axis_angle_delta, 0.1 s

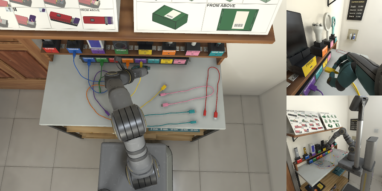R 527 17 166, 64 -3 -77, -5 -100 0, 3, tips 15 27 90, 16 48 92, 5 37 53. Base. Camera 86 -4 1145, 29 1 -96, 2 -100 0

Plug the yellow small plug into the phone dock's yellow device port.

position: 3.1 -1.4 -3.0; rotation: -0.02 0.00 1.00 2.5; gripper: 0.0; thumb: 0.2 1.6 -0.9; index: 0.2 -1.4 -1.0; middle: 0.0 0.0 0.0
